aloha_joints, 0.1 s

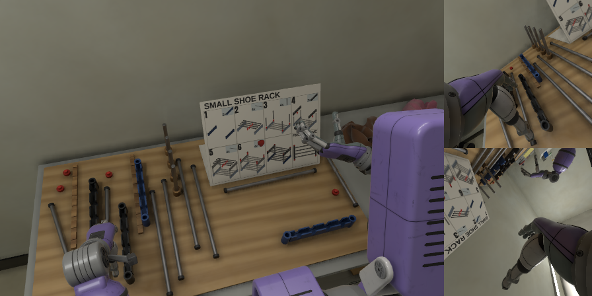R joints 77 59 -50 134 -10 -18 -20, 531 -74 358, 94 15 31, -15 99 -3, 96, tips 15 -12 123, 21 106 124, 4 106 125, -13 107 122. L joints 15 57 45 107 68 -87 -7, 402 512 149, 0 0 -100, -100 0 0, 96, tips 15 12 123, 21 -106 124, 4 -106 125, -13 -107 122. Torso joints 390. Base. Camera 18 352 982, 60 -19 -77, -26 -96 3
[0.269, 0.989, 0.793, 1.876, 1.178, -1.514, -0.122, 1.00, 0.015, 0.012, 0.123, 0.021, -0.106, 0.124, 0.004, -0.106, 0.125, -0.013, -0.107, 0.122, 1.343, 1.035, -0.870, 2.341, -0.183, -0.312, -0.351, 1.00, 0.015, -0.012, 0.123, 0.021, 0.106, 0.124, 0.004, 0.106, 0.125, -0.013, 0.107, 0.122, 0.390, 0.000, 0.000, 0.000]

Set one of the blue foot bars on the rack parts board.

[0.271, 0.993, 0.797, 1.877, 1.182, -1.518, -0.120, 1.00, 0.015, 0.012, 0.123, 0.021, -0.106, 0.124, 0.004, -0.106, 0.125, -0.013, -0.107, 0.122, 1.406, 1.018, -0.901, 2.325, 0.117, -0.586, -0.093, 1.00, 0.015, -0.012, 0.123, 0.021, 0.106, 0.124, 0.004, 0.106, 0.125, -0.013, 0.107, 0.122, 0.388, 0.000, 0.000, 0.000]
